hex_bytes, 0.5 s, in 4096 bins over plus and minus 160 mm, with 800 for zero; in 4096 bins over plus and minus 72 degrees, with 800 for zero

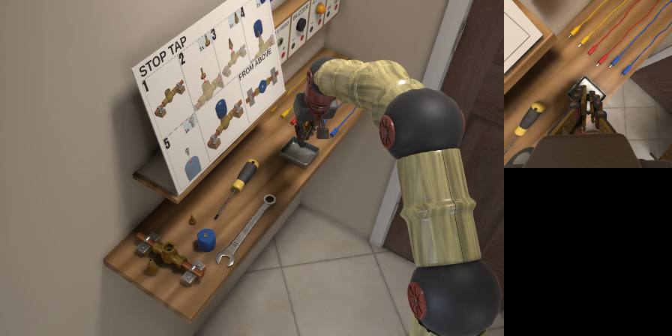R 160 957 992, -7 94 33, 98 0 19, 4. Camera 1040, 2 74 67, 100 -3 0

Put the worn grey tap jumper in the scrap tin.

7B57C39937FE8057F1FF4
